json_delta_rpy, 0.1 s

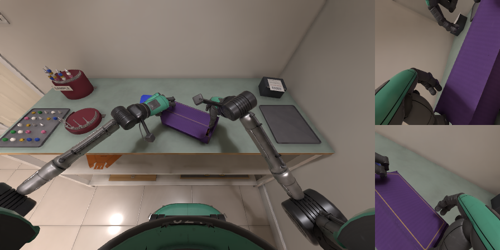R 480 -92 903, 9 18 -98, 99 -11 7, 69, tips 6 7 124, 24 91 126, 7 91 126, -10 40 66, -21 39 59. L 549 99 882, 61 -8 -79, -45 78 -43, 44, tips 18 -20 124, 23 -78 126, 6 -78 125, -10 -41 66, -22 -39 60. Base. Head 0 46. Camera 127 0 1303, 61 0 -79, 0 -100 0

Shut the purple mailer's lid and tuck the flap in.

{"right": {"grip": 0.57, "thumb": {"thumb_x": -0.9, "thumb_y": -2.0, "thumb_z": 0.7}}, "left": {"grip": 0.30, "thumb": {"thumb_x": -0.8, "thumb_y": 2.1, "thumb_z": 1.0}}}
